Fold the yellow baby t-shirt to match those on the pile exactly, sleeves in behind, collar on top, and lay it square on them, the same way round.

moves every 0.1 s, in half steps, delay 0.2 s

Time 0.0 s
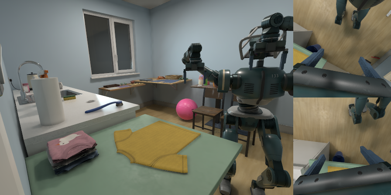C513 R576535482500600500590500456110e586494556 L647514430500600500591500458110e721473432

hold
R500496500 L500496500
R500486500e500486500 L500486500e500486500
R500474500e500472500 L500474500e500472500
R500460500e500460500 L500460500e500460500
R500450500e501456498 L500450500e499458502
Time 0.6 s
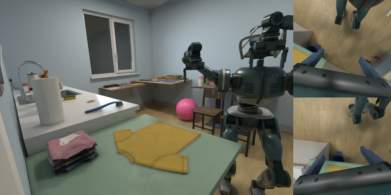C513 R576532482500600500590500456110e587493556 L647512430500600500591500457110e721472432

R500446500e501454498 L500446500e498456503
R500454500e501456498 L500454500e499458502
R500458500e500458500 L500458500e500458500
R500460500e500458500 L500460500e501458498
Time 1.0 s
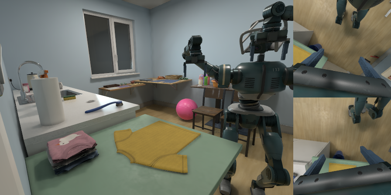C513 R576522482500600500590500456110e587484555 L647502430500600500591500458110e721464432

R500458500e500456500 L500458500e500456500
R500458500e500456500 L500458500e500456500
R500458500e500456500 L500458500e500456500
R500456500e500456500 L500456500e500458500
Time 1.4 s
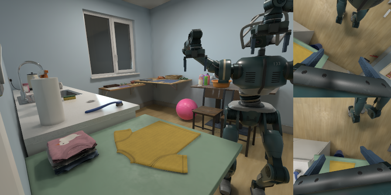C513 R576514482500600500590500456110e587475555 L647493430500600500591500458110e721455432

R500458500e500458500 L500458500e501458498
R500458500e500458500 L500458500e501458498
R500460500e500458500 L500460500e501458498
R500462500e499460502 L500462500e501458498
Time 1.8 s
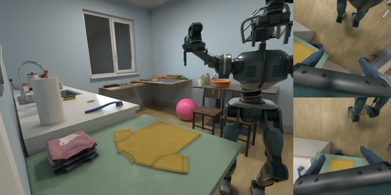C513 R576505482500600500590500456110e587466555 L647484430500600500591500457110e720446432

R500470500e496462502 L500470500e502458497
R500482500e496476502 L500482500e501472498
hold
hold
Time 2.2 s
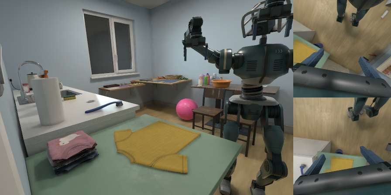C513 R576497482500600500590500456110e587457556 L647477430500600500591500457110e721437432

hold
hold
hold
E509508
E532531
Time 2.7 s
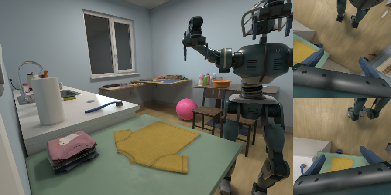C513 R576497482500600500590500456110e586456556 L647477430500600500591500458110e721435432

E564562
E591589
E599597
E586584
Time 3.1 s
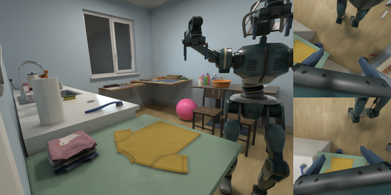C513 R576497482500600500590500456110e586456556 L647477430500600500591500458110e721435432

E555554
hold
hold
hold
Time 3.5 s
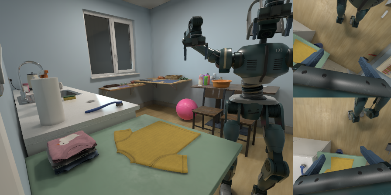C513 R576497482500600500590500456110e586456556 L647477430500600500591500458110e721435432

hold
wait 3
B503498498
B507493495
B512488492
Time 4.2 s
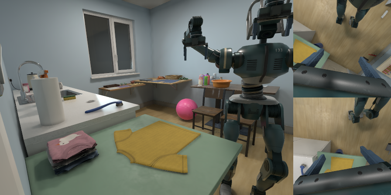C513 R576497482500600500590500456110e586456556 L647477430500600500591500457110e721435432

B517484489
B521480485
B525476482
B529472480
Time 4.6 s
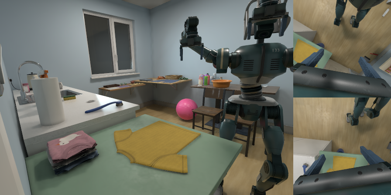C513 R569497483500600500589500454110e582456556 L638476429500600500589500455110e714435429

B532469478
B535466476
B537463474
B539462473
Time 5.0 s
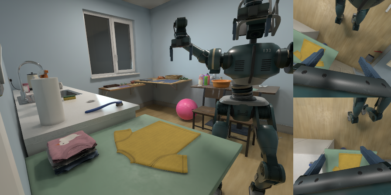C513 R551497484500600500586500449110e570456557 L617477426500600500587500450110e694435423

B540460471
B541460471
B541459471
B541460471
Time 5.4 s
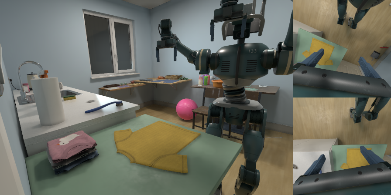C513 R528497488500600500581500442110e553456559 L589477425500600500582500443110e666435416

B540461472
L500500500 B538462473
B537464474
B534466476
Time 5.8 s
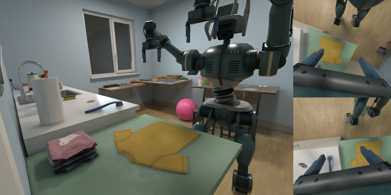C513 R505497494500600500576500435110e535456563 L560477426500600500577500436110e636435410

B531470478
B528473480
B525476483
B521480486
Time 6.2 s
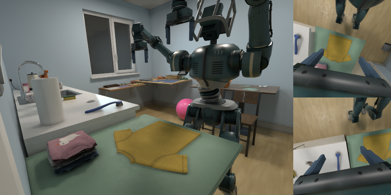C513 R486497501500600500572500430110e521456567 L537477429500600500573500431110e611435408

B516485489
B511490492
B506494495
hold
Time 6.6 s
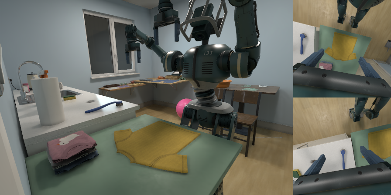C513 R475497505500600500569500427110e512456570 L523477432500600500570500428110e595435408

hold
hold
hold
hold
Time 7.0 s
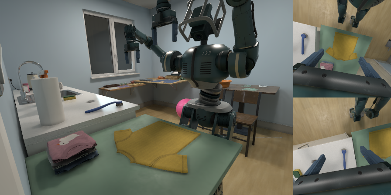C513 R475497506500600500568500427110e510456571 L522477432500600500569500428110e592435408

L498506496500498500500
L501514490500494500494
L502526477503488500500
L502538469503482500493
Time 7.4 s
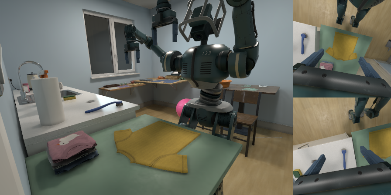C513 R475497506500600500568500427110e511456571 L522477432500600500570500429109e592436407

L502554455503476500500
L503566448503470500494e516510466
L503576439506466500500e518514461
L504582432506462500494e516518460
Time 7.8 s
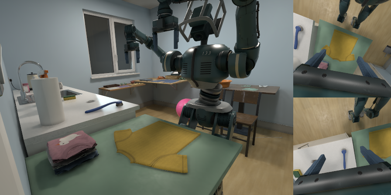C513 R475497506500600500568500427110e510456571 L522487424500600502580501439094e594437402

L503586428506460500500e513522457
L503588428504460498494e509524459
L503588431503460500500e506524462
L503588431503460500494
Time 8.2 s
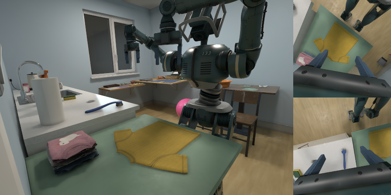C513 R475497506500600500568500427110e510456571 L523504410499600506593503464082e597441394

L504586429506460500500e504546446
L503584428506462500494e507562435
L503586428504462501500e507570435
L501586429504460501494e507568443
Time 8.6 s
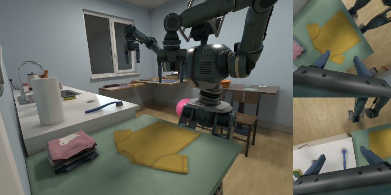C513 R475497506500600500568500427110e510456571 L524522395497600508600503492070e598448384

L501586429504460501500e507572449
L503588428504460498494e505568457
L503586428504462498500e506570462
L501586429504462501494e505564469
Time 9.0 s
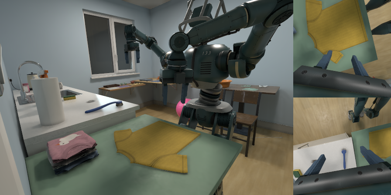C513 R475497506500600499568500427110e510456571 L524541380494599511598503520058e600463372

L503588428504460501500e505568472
L503586428503460500494e504570476
L503580433503464500500e501564482
L501572441504468501494e496548490
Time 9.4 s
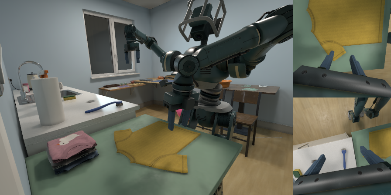C513 R475497506500600500568500427110e510456571 L525559365492599512588502547046e600477365

L500560450504472501500e491540495
L501546462503478500494
L499530475500486500500
L500518486500492500500
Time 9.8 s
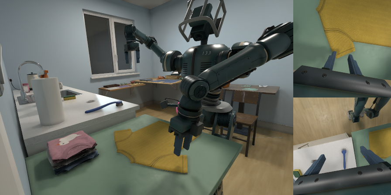C513 R475497506500600500568500427110e510456571 L526573354489598513576500566034e600488362

L500508494500496500500
L500502497
hold
hold
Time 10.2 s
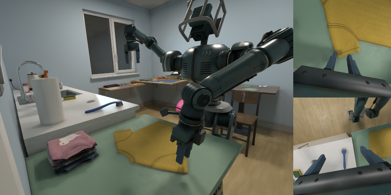C513 R475497506500600500568500427110e510456571 L526577351488598513572500570032e599492362

hold
R499502501
R497506503497500497500
R496514504493500496500
R492522506491500495500
R492530506489498495500
R492538503486498492500
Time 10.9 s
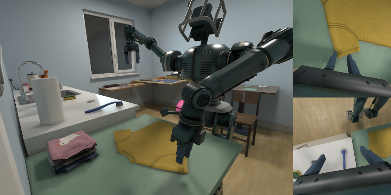C513 R474498507501600497568497427110e510458572 L526577351488598513572500570032e599492362

R491546497483496489500e474566522
R491554489481492488500e466576518
R494562478481488488500e462582511
R501566465481484488500e458586501
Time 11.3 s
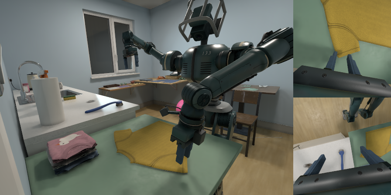C513 R472506507507599487569486429110e506469577 L526577351488598513572500570032e599492362

R506566450481480488500e450590488
R513564435481476488500e444588474
R522562419483470489500e440582459
R533558407483464492500e438578443
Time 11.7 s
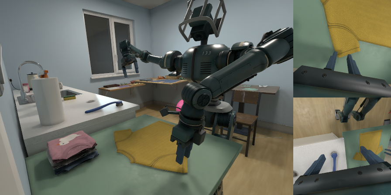C513 R472520500519595475574470440110e497487577 L526577351488598513572500570032e599492362

R543550400486460495500e436566431 Le499500501
R553540396489456500500e436552414
R563532391492452506500e435534400
R570528395493450510500e442520392
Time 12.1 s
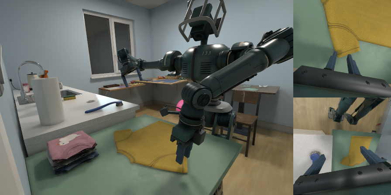C513 R479532482532590471583459464110e485503567 L526577351488599513572500570032e599492362

R571520408495452514500e452502394
R572518419498452517500e461488391
R569516431500452520500e469474393
R565516441502454521500e478464396
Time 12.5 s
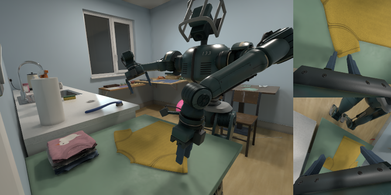C513 R493538460535591479593464497110e472508544 L526577351488599513572500570032e599492362

R558516453502458524500e488458405 Le500502500
R547516465503462525500e495454415
R539514474505466527500e500454425
R531514479505470524500e506454433
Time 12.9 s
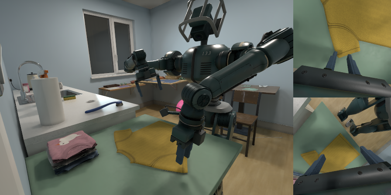C513 R506541447525596490593478529110e467501523 L526577351488599513572500570032e599492362

R522512485505476521500e510456443
R514510491503480520500e510462457
R508508494503484517500e509470467
R506506494503488511500e507478476
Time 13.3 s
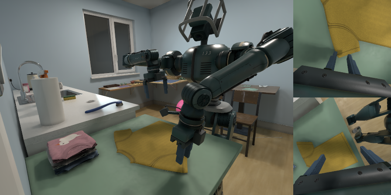C513 R513544443509600498587493548110e469491508 L526577351488598513572500570032e599492362

Re505488486
R501502499500498503500
hold
hold
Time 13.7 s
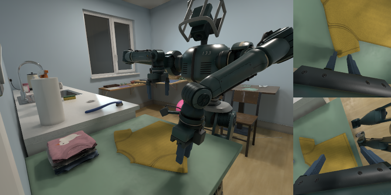C513 R515545442500600500583500556110e470486503 L526577351488598513572500570032e599491362

hold
R504504496500500500490
R511508491500498500482
R521516481
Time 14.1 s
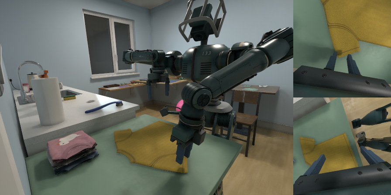C513 R515546442500600500583500556109e470486502 L526577351488598513572500570032e599492362

R529524470500496500489
R539534460501496499500
R546538452501494499492
R548540449499494499500
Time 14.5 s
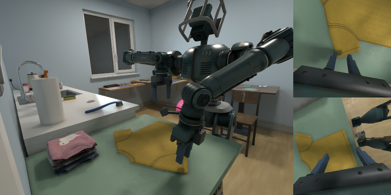C513 R520549437500600500581500558085e472487496 L526577351488599513572500570032e599492362

R548540449497494500493
R548542452500494500500e534518433
R550542451500494500493e537516436
R550540451500494500500
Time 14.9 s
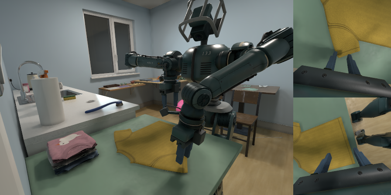C513 R530558427500600500579500561070e477492482 L526577351488599513572500570032e599492362

R548540449499494499492
R548540449499494499500
R550540451499494499493
R550540451500494500500
